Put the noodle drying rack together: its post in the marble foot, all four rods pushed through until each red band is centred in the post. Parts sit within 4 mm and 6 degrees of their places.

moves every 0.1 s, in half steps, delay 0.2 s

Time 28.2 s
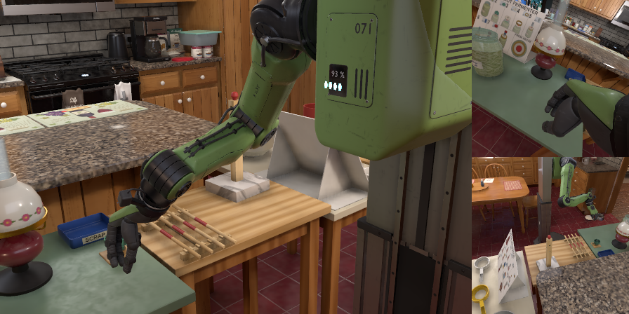C519 R439623445487597482432504573018t515530625i523563625m506563625r490540566e503569497

R505498503 B503500498
B500500489
B499500476
R500500502 B500500464
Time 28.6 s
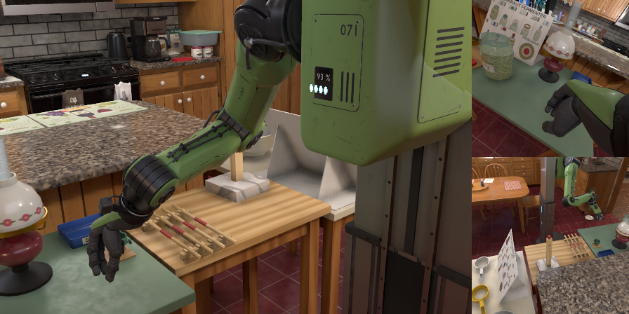C519 R436623443487597482432504573018t515530625i523563625m506563625r490540566e502569496

B500500452
B500500442
R502500501 B500500434
B500500428
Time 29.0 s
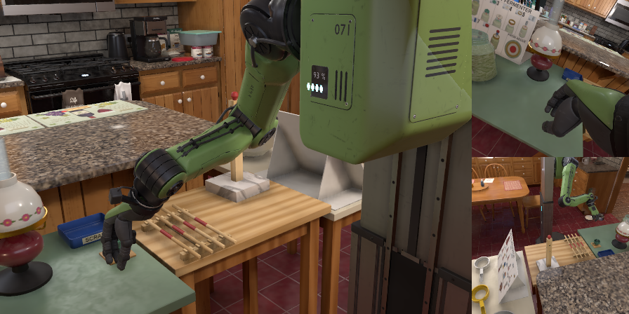C519 R442623459484597484442504581018t515530625i523563625m506563625r490540566e513569503

B500500424
R500500500 B500500421
B500500420
B500500421
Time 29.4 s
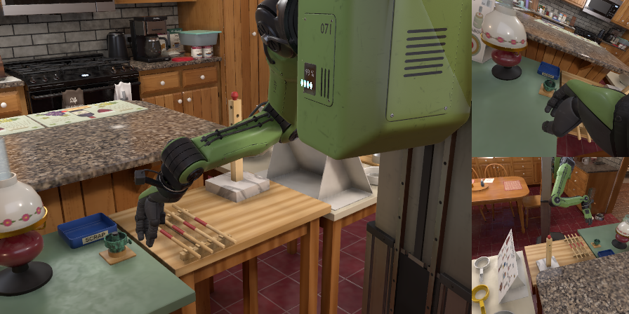C519 R454623480481597487459504591018t515530625i523563625m506563625r490540566e535569510

B500500425
B500500431
B500500438
B500500447
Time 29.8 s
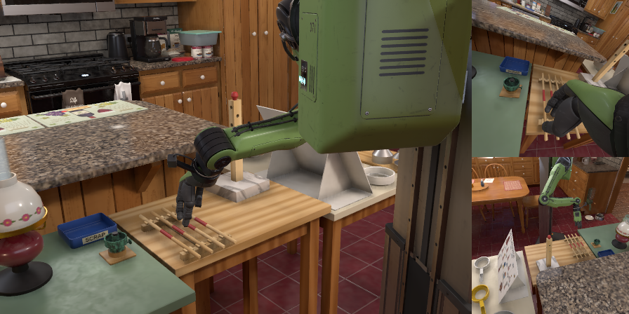C519 R472623501479597491480504598018t515530625i523563625m506563625r490540566e557569512

B500500458
B500500470
R498498499 B500500482
hold
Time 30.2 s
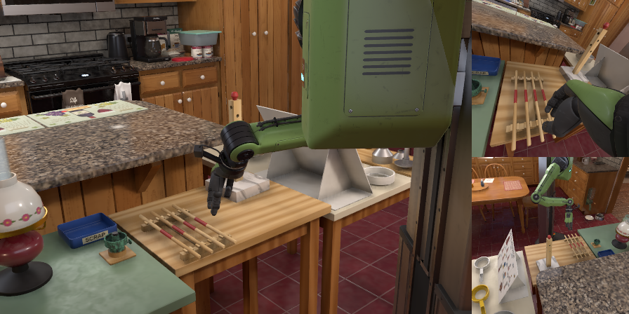C519 R486623512478597494494504600018t515530625i523563625m506563625r490540566e570569511

R496500499
hold
hold
hold
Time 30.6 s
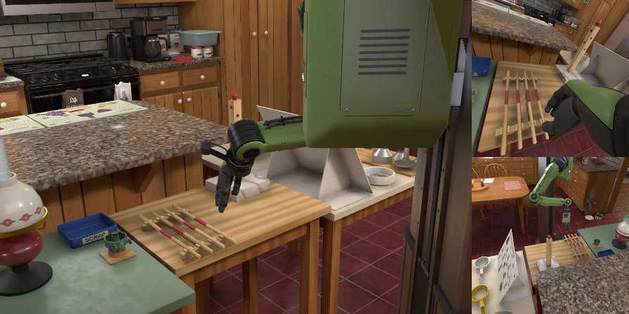C519 R488623514478597495497504600018t515530625i523563625m506563625r490540566e571569511

R500498500
R500490500e500490500
R500478500e500478500
R500464500e500464500
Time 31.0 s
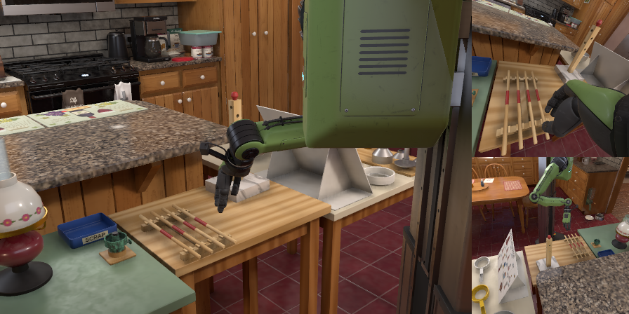C519 R488623514478597495497504600018t515530625i523563625m506563625r490540566e571569511

R500452500e499456502
R500442500e499450504
R500444500e499450504
R500450500e500452503
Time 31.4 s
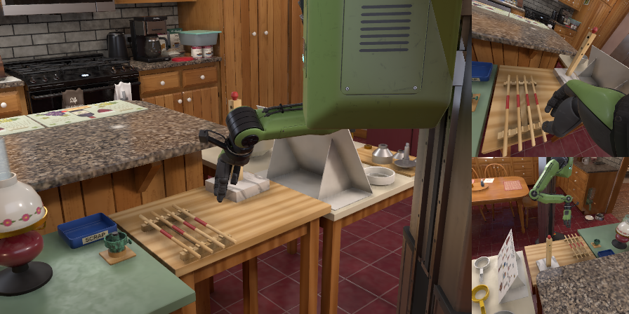C519 R488613514478597495497504600018t515530625i523563625m506563625r490540566e571560511

R502456501e502454501
R502454501e502454501
R502452501e499454502
R500452500e499454502
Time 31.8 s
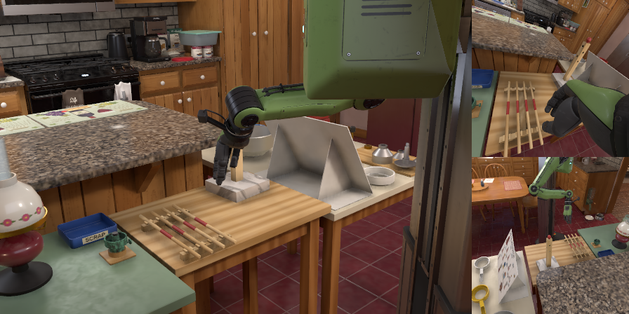C519 R488603514478597496497504600018t515530625i523563625m506563625r490540566e571549511

R499454502e500454500
R499454502e500454500
R500458500e501456498
R500470500e501464496
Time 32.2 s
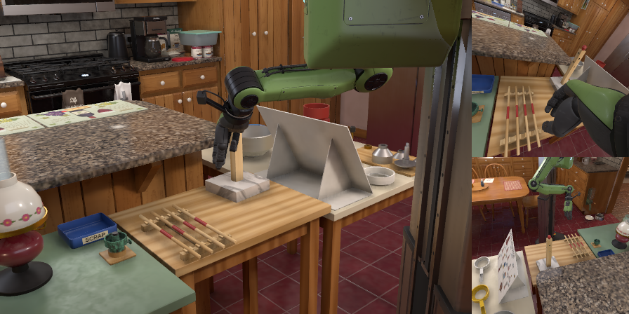C519 R488593514478597496497504600018t515530625i523563625m506563625r490540566e571540511

R500484500e501480498
hold
hold
hold
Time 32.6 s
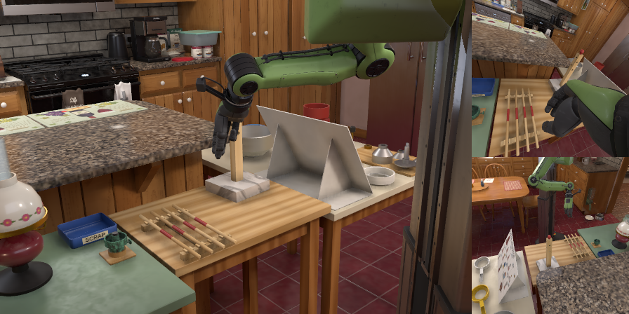C519 R488589514478597495497504600018t515530625i523563625m506563625r490540566e571535511

hold
R497516508497510500500
R494538518494522501500
R488560529492538501500
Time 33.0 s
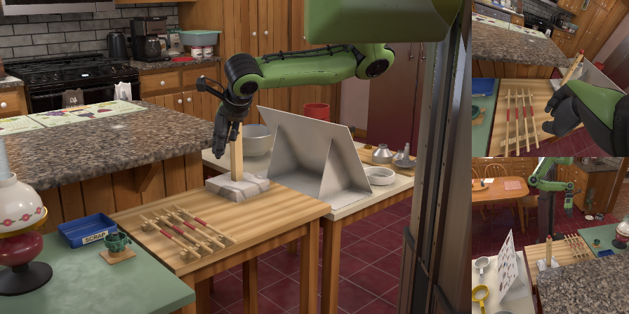C519 R488590514478597495499505600018t515530625i523563625m506563625r490540566e570536510

R484576538492548501500
R482590544490558500500
R479598547492562501500
R479602547492564501500
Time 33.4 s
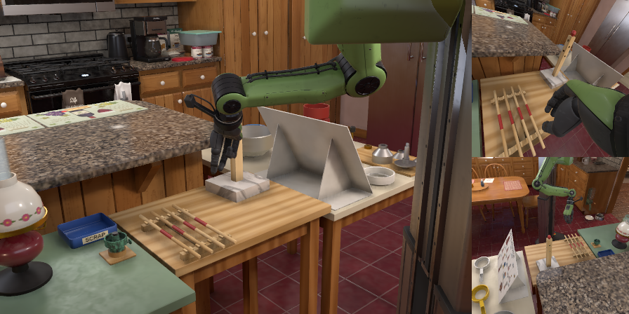C519 R485606522476597496532511594018t515530625i523563625m506563625r490540566e562546501

R482602544493562500500
R486598535494554501500
R490590527496542502500
R498572516495524504500
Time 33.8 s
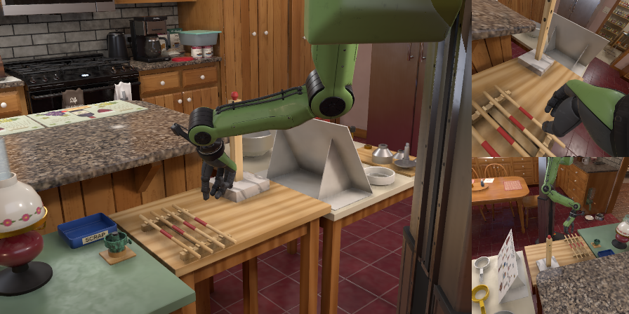C519 R480628531474597502568517571018t515530625i523563625m506563625r490540566e543553494

R502550507496508505500
R506526502
hold
hold
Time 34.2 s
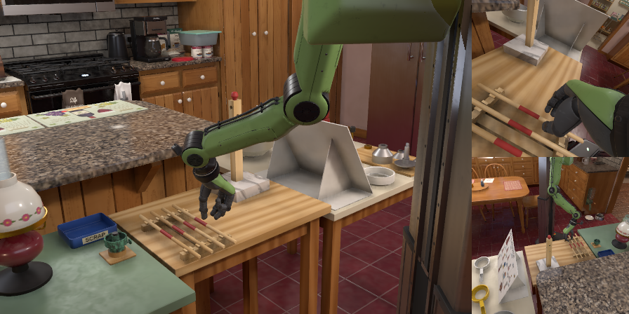C519 R480639533472596502575521563018t515530625i523563625m506563625r490540566e535554491

hold
hold
R500500500
R499506502
R499520502499502502500
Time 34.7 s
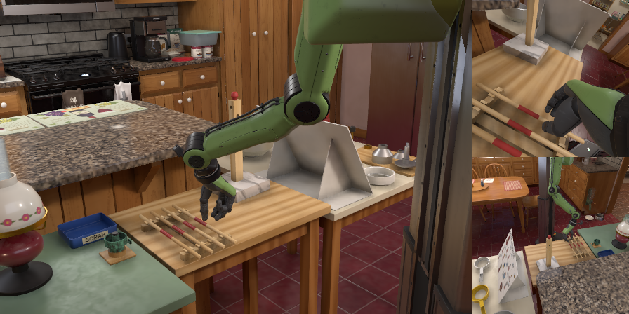C519 R480639533472596502575520563018t515530625i523563625m506563625r490540566e535554491

R500528500498502503500
R500526500
R500522500498500503500
R500520500
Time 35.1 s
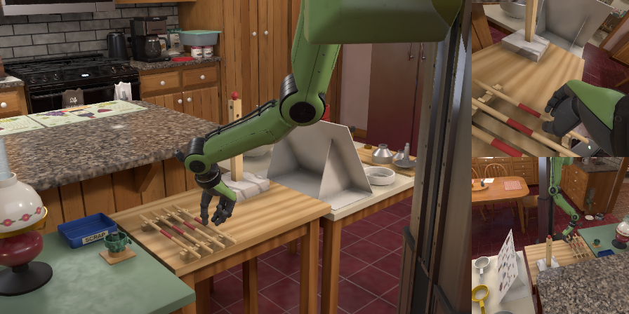C519 R480644533471596501575523562018t515530625i523563625m506563625r490540566e532554490

R502516501499500502500
hold
hold
hold
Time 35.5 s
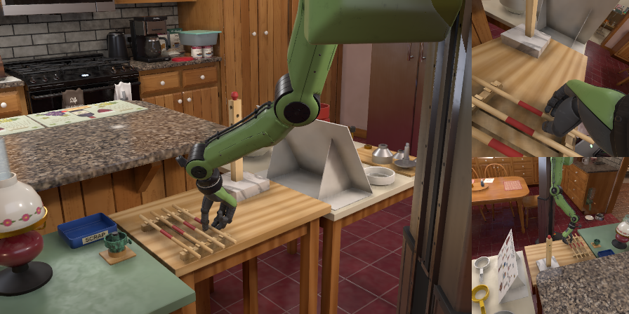C519 R480647533469595500575524562018t515530625i523563625m506563625r490540566e530554490

R501500498
hold
R503502500
hold
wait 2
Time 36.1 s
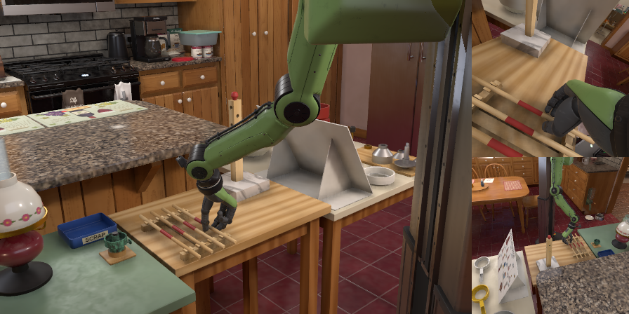C519 R480648533469595500575524562018t515530625i523563625m506563625r490540566e530554490

Rt500506500i500496500m500495500
hold
Rt500506500i500495500m500495500
Rt500505500i500495500m500495500
Rt500500499i500495500m500495500
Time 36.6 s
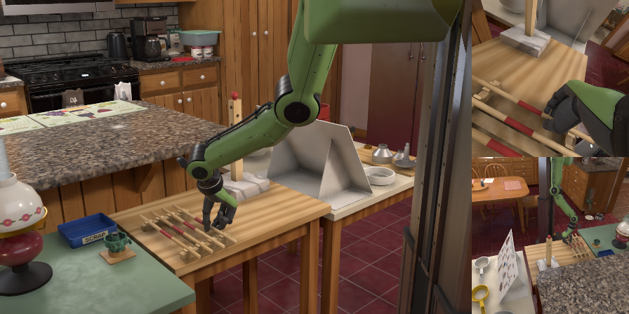C519 R480648533469595500575524562008t515535625i523559625m506558625r490540566e530554490

Rt500503499i500499500m500499500
Rt501509497i500498499m500499498r500500499
Rt501514496i499497498m500497497r500500497
Ri499495498m500495497
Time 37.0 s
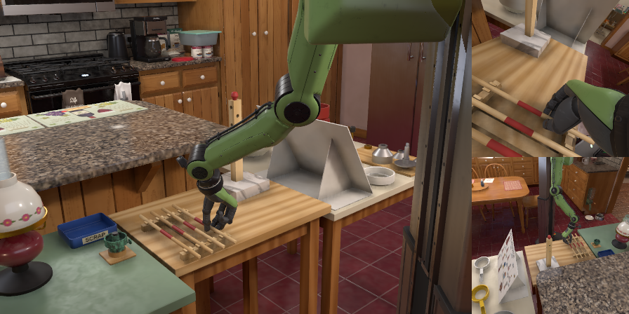C519 R480648533469595500575524562007t515536625i524558626m506557626r490541566e530554490

Ri499494498r500500497
Rr500500497
hold
Rr500500497
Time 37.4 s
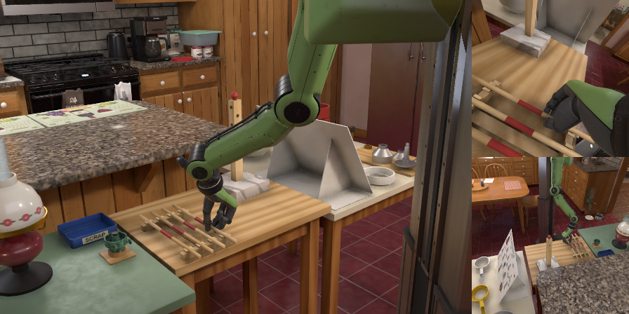C519 R480648533469595500575524562005t515537624i524558625m507557625r490541562e530554490

Rr500498499
Rr500498499
Rr500498499
hold
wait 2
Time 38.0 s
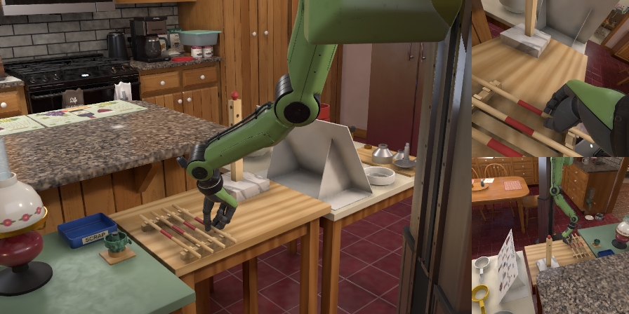C519 R480648533469595500575524562005t515537624i524558625m507557625r490538558e530554490

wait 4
R500480500501500498500
R502462501504500495500
R514450508506500492500
R526450515509498492500
R522466511
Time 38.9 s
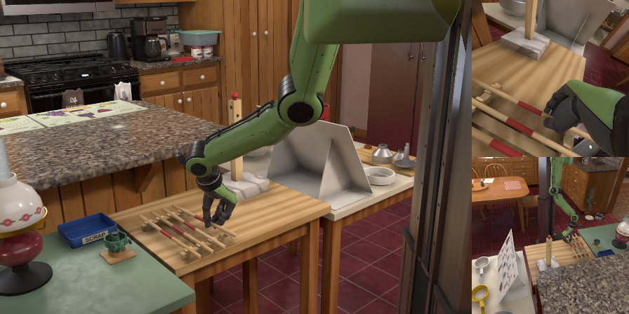C519 R480643533472596502575521562005t515537624i524558626m507557625r490538558e535554491

hold
hold
hold
hold
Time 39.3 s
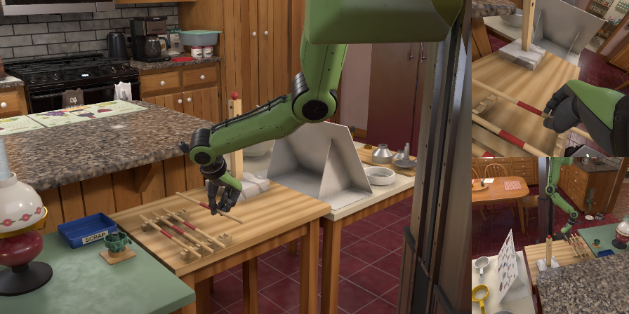C519 R484637535474597505575517563005t515537624i524558626m507557625r490538558e539554493

hold
R517490508502500497500
R536478519508500493500
R559466532511500488500
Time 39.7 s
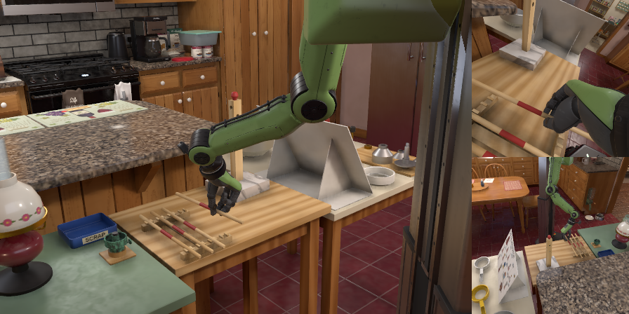C519 R484637535475597505575517564005t515537624i524558625m507557625r490538558e540554493

R576456539515498486500
R591448546518498483500
R598442549520498480500
R601440549520498480500
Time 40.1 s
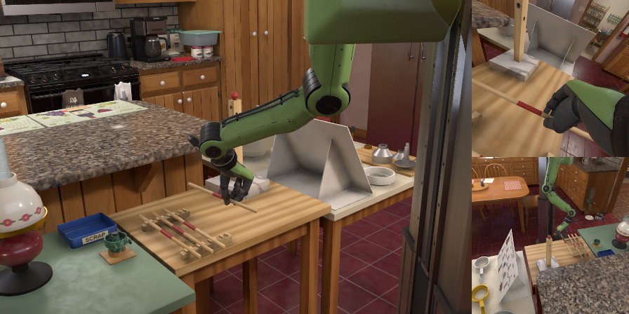C519 R498629543483598513576504565005t515537624i524558625m507557625r490538558e552549500

R601440549521496478500
R600438550523496480500
R594438551523496480500
R584442548520498480500
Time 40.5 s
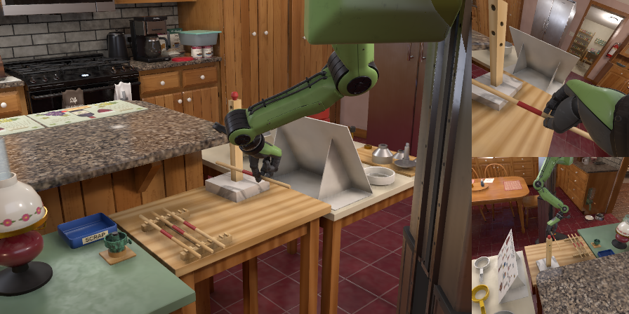C519 R520617553497596528573483566005t515537624i524558625m507557625r490538558e567538509

R568450546519498482500
R533468542512498487500
R500484540
R482494531
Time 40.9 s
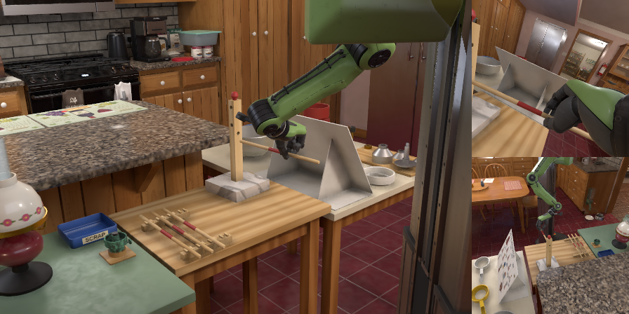C519 R537605565509590542568464564005t515537624i524558625m507557625r490538558e573528516

R480496523
R485498516
R490498513
hold
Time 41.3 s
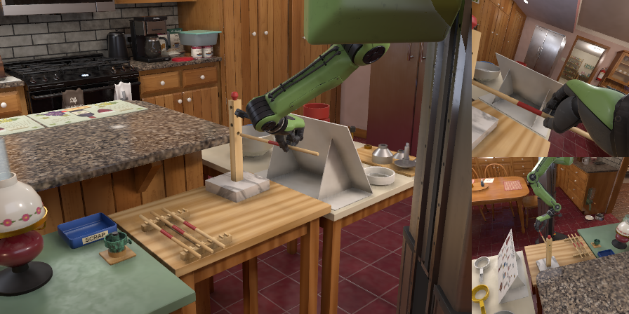C519 R533604570510590542568463563005t515537624i524558625m507557625r490538558e569528517

R499498502
hold
hold
hold
R500502503500502500500
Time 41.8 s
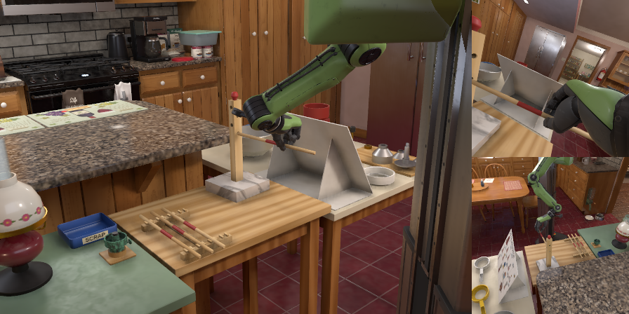C519 R532604571510590542568463563005t515537624i524558625m507557625r490538558e568529517

R501504506500504500500
R497502508
R492500507
R491498508
R494500508
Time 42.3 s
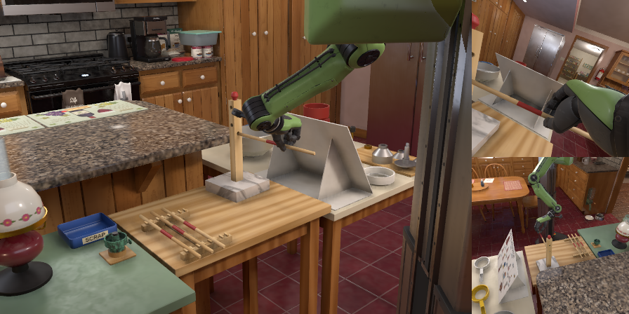C519 R532605573511590542569463562005t515537624i524558625m507557625r490538558e567530517

R495500506
hold
R498498499
hold
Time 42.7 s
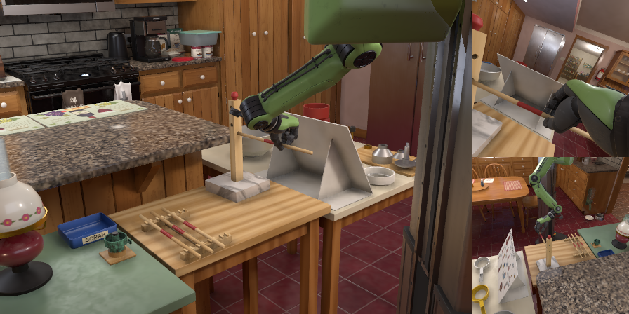C519 R531605574511590542569463562005t515537624i524558625m507557625r490538558e566530517

R499498502
R488498513
R475496526499500502500
R460496540497500500500
R453494549494500501500
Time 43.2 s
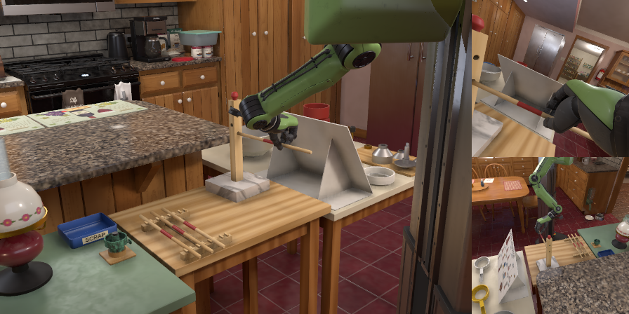C519 R529604576511590542569463562005t515537624i524558625m507557625r490538558e563531518

R448494556493500502500
R448496556492500504500
R449498554492500507500
R451498555491498508500
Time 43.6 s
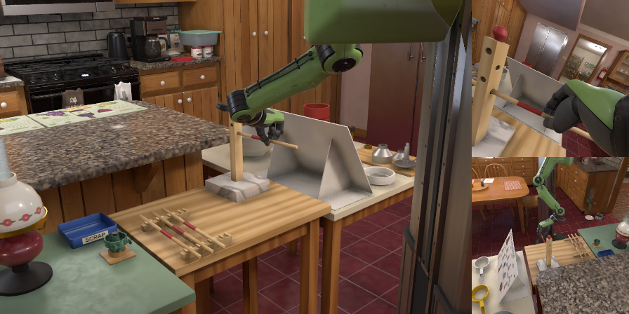C519 R519604586510592538569466564005t515537624i524558625m507557625r490538558e551533519

R452500554490498510500
R454500551490500513500
R466500539492500511500
R478498526494500508500
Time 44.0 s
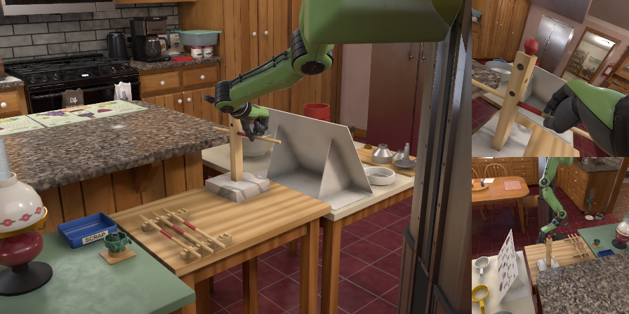C519 R508604599503595531571477566005t515537624i524558625m507557625r490538558e535533519

R490498513
R498498503
hold
R501500498
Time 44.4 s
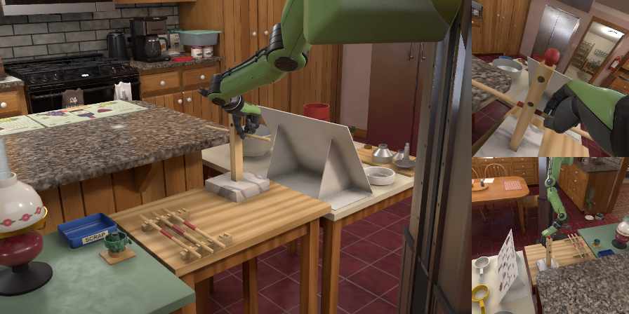C519 R504604603499596528572481567005t515537624i524558625m507557625r490538558e529531520

Rt501510497i499495498
Rt500504499i500498499m500498499
Rt500499500i500501500m500501500
Rt500498500i500502500m500502500
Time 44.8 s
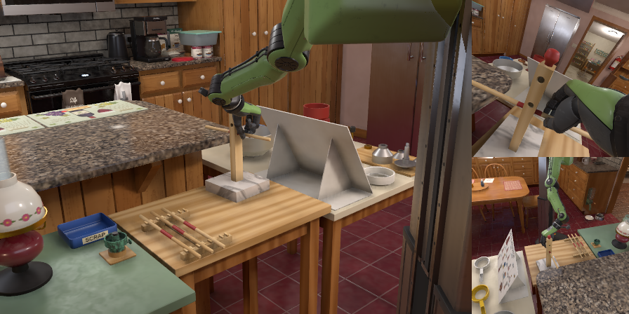C519 R505604602499596528572481567006t515537624i524558625m507557625r490538558e529531520

Rt500497500i500503500m500503500
Rt500497500i500504500m500504500
Rt500496500i500504500m500504500r500501503
Rr500501505
